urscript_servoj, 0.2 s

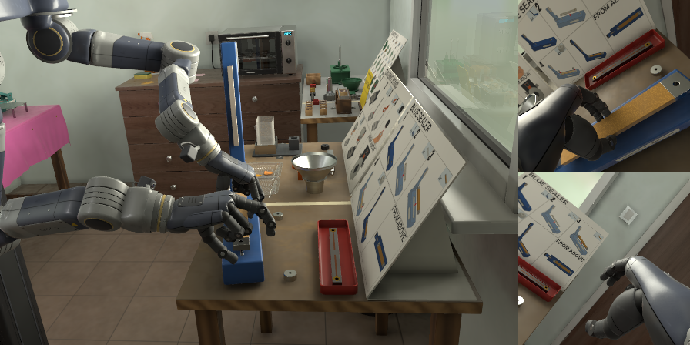R joints -17 -6 42 109 44 -38 -40, 509 -317 157, 61 -1 -79, 79 -1 61, 67, tips 15 6 124, 23 90 126, 6 87 125, -10 40 66, -21 39 59. L joints 3 73 -104 82 36 -73 94, 494 -67 90, -1 -1 -100, -100 1 1, 27, tips 15 -26 124, 23 -68 125, 6 -68 125, -10 -43 56, -22 -42 51. Torso joints 634. Base. Camera 511 -1008 554, 3 93 -37, 100 -6 -7
servoj([-0.2903, -0.1119, 0.7408, 1.9065, 0.7616, -0.6586, -0.6895]) # right
rq_move(78) # right
set_thumb([0.015, 0.006, 0.124]) # right
set_index([0.023, 0.090, 0.126]) # right
set_middle([0.006, 0.087, 0.125]) # right
set_ring([-0.010, 0.040, 0.066]) # right
set_little([-0.021, 0.039, 0.059]) # right
servoj([0.0473, 1.2783, -1.8130, 1.4374, 0.6339, -1.2778, 1.6479]) # left
rq_move(184) # left
set_thumb([0.015, -0.026, 0.124]) # left
set_index([0.023, -0.068, 0.125]) # left
set_middle([0.006, -0.068, 0.125]) # left
set_ring([-0.010, -0.043, 0.056]) # left
set_little([-0.022, -0.042, 0.051]) # left
set_torso([0.634])
set_base([0.000, 0.000, 0.0000])

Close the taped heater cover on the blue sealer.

rq_move(135) # right
set_thumb([0.015, 0.019, 0.124]) # right
set_index([0.023, 0.079, 0.126]) # right
set_middle([0.006, 0.075, 0.125]) # right
servoj([0.0452, 1.2726, -1.8149, 1.4298, 0.6291, -1.2732, 1.6485]) # left
rq_move(222) # left
set_thumb([0.017, -0.044, 0.119]) # left
set_index([0.023, -0.058, 0.122]) # left
set_middle([0.006, -0.061, 0.123]) # left
set_ring([-0.011, -0.043, 0.055]) # left
set_little([-0.021, -0.041, 0.051]) # left
